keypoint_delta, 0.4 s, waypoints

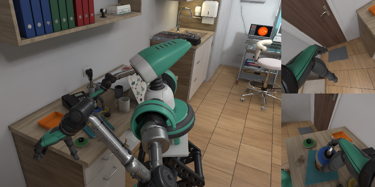R -265 767 1250, 6 94 -35, -98 -1 -20, 82, tips 15 -1 125, 24 95 125, 6 96 125, -10 41 57, -21 40 52. L -257 541 586, 0 100 0, 99 0 -15, 96, tips 15 12 123, 21 -106 124, 4 -106 125, -13 -107 122, -28 -104 102. Base. Camera 914, 1 46 89, 100 -3 0

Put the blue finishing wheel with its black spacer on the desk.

R501422500485500496515501502t501526500i499487501m500486499r500501499l500500500 L500500500 B500500500
